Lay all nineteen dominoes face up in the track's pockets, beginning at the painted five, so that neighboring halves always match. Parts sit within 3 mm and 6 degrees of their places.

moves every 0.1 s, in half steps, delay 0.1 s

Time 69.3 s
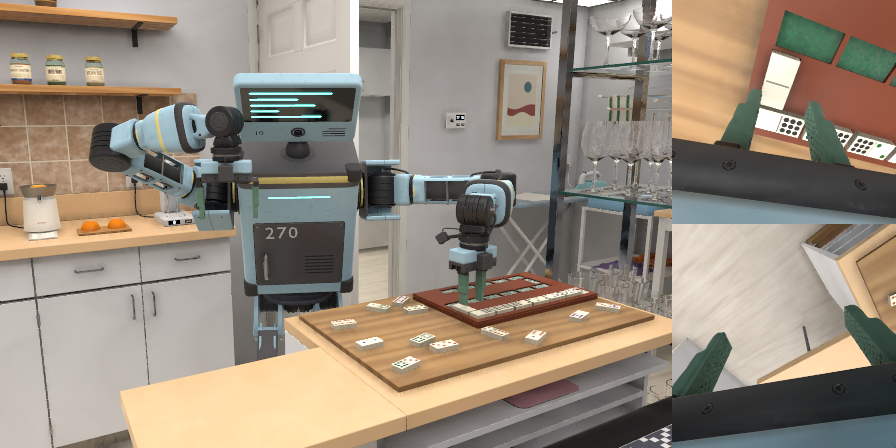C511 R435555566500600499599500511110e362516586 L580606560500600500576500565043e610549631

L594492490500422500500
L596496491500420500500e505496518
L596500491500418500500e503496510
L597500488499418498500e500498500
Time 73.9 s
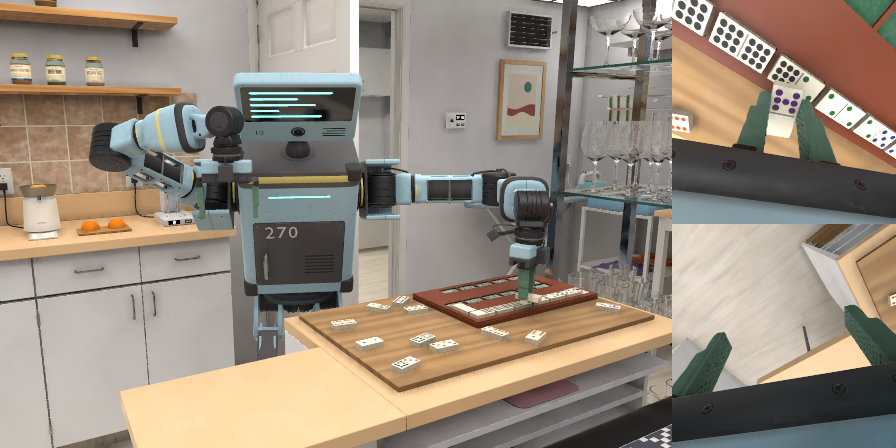C511 R435555566500600499599500511110e362516586 L607605565500600499575501566026e613549643

L446500515500582500500
L446500515500582500500
L447502516502582499500e501496502
L449502515503582501500e500496500
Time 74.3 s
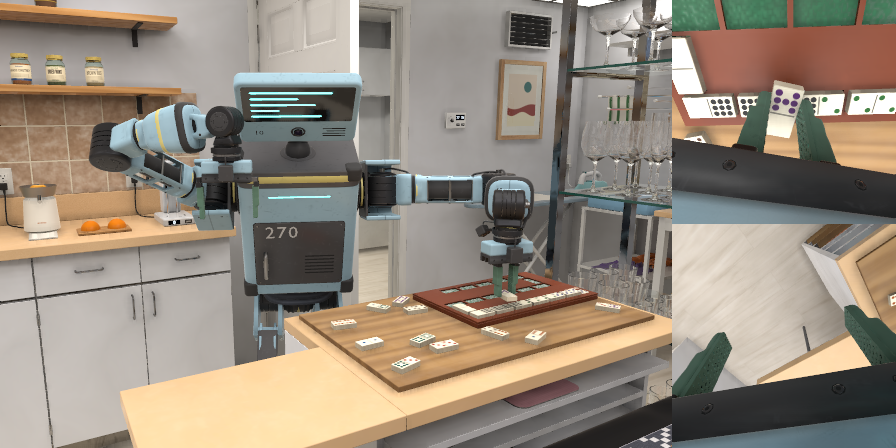C511 R435555566500600499599500511110e362516586 L595605568500600499600500510026e613549644

L448502514501582502500e499496494
L446506515500582500500
L446506515500582500500
L448508514500580500500
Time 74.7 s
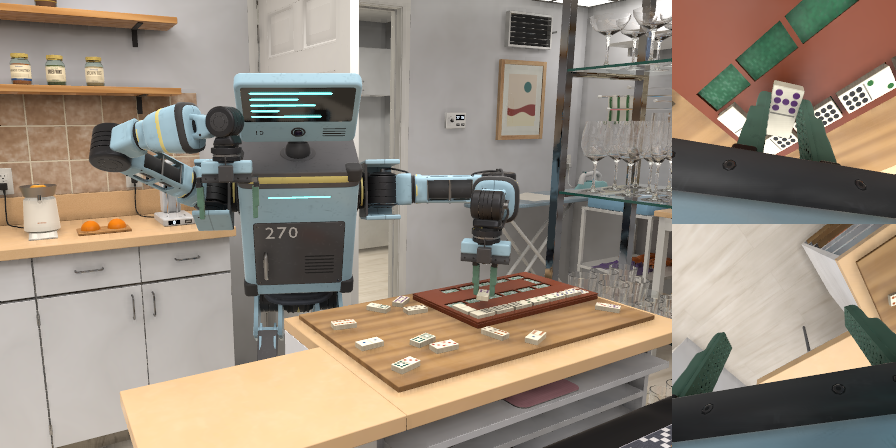C511 R435555566500600499599500511110e362516586 L583606571500600500586500450026e613549643

L456510511501568502500
L465510511501554502500
L476506507500536500500
L488504502500520500500
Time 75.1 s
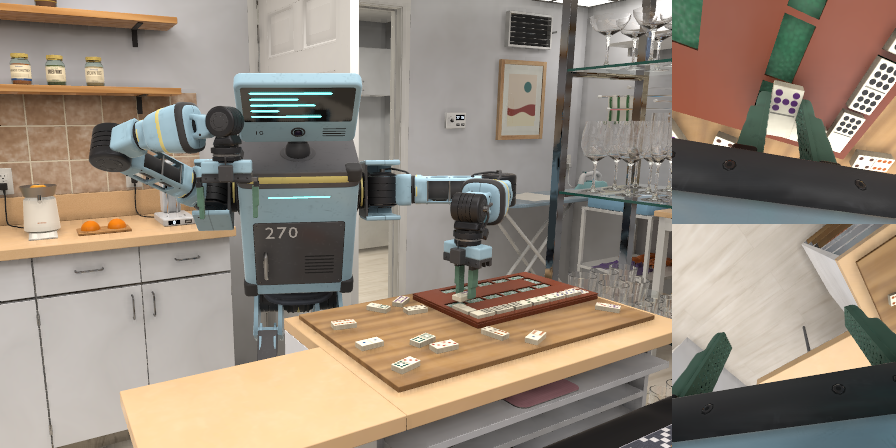C511 R435555566500600499599500511110e362516586 L574607574500600500554500416026e613550641

L494504501
L498504501
hold
hold
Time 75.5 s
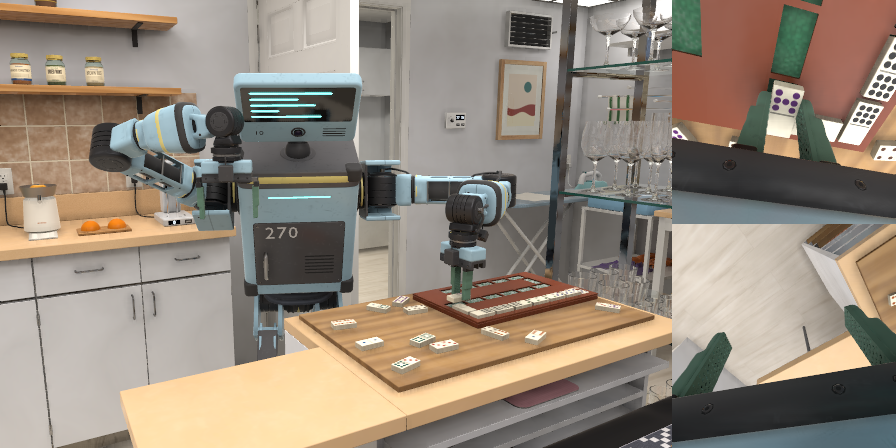C511 R435555566500600499599500511110e362516586 L573608574500600500549500413026e613550641

hold
L494504501
L489508501
L492510502
L498508501
